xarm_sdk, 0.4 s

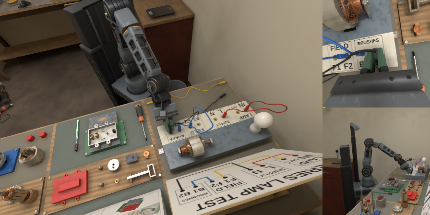R 478 -177 74, 55 -34 -76, -56 -83 -3, 12. Base. Camera 677 -396 643, -42 40 -82, 76 65 -8
arm.set_servo_cartesian([478.2, -176.6, 73.6, -177.9, -40.1, -35.1])
arm.set_gripper_position(105)
base.move(0.0, 0.0, 0.0)

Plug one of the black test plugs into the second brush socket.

arm.set_servo_cartesian([478.4, -176.7, 72.7, -177.9, -39.2, -35.0])
arm.set_gripper_position(0)
